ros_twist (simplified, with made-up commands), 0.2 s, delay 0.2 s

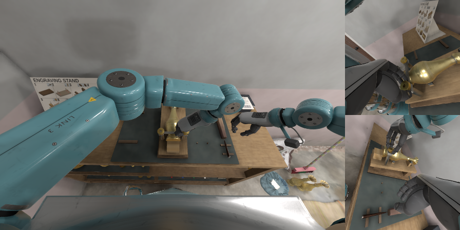R 363 -291 202, 0 0 -100, 65 76 0, 16, tips 16 31 124, 24 62 125, 7 62 125. L 362 -56 212, 17 1 -99, 34 -94 5, 27, tips 15 -24 124, 24 -66 126, 7 -66 126. Base. Head 0 52. Camera 112 0 642, 61 0 -79, 0 -100 0

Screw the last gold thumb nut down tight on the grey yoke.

right_twist: {linear: {x: 0.000, y: 0.000, z: 0.000}, angular: {x: 0.00, y: 0.00, z: 0.00}}
right_gripper: {position: 0.016}
right_thumb: {thumb_x: 0.000, thumb_y: 0.000, thumb_z: 0.000}
right_index: {index_x: 0.000, index_y: 0.000, index_z: 0.000}
right_middle: {middle_x: 0.000, middle_y: 0.000, middle_z: 0.000}
left_twist: {linear: {x: 0.000, y: 0.000, z: -0.001}, angular: {x: -0.35, y: -0.01, z: 1.90}}
left_gripper: {position: 0.036}
left_thumb: {thumb_x: 0.000, thumb_y: 0.000, thumb_z: 0.000}
left_index: {index_x: 0.000, index_y: -0.007, index_z: 0.000}
left_middle: {middle_x: 0.000, middle_y: -0.011, middle_z: 0.000}
cmd_vel: {linear: {x: 0.000, y: 0.000}, angular: {z: 0.00}}
head: {pan: 0.00, tilt: 0.00}
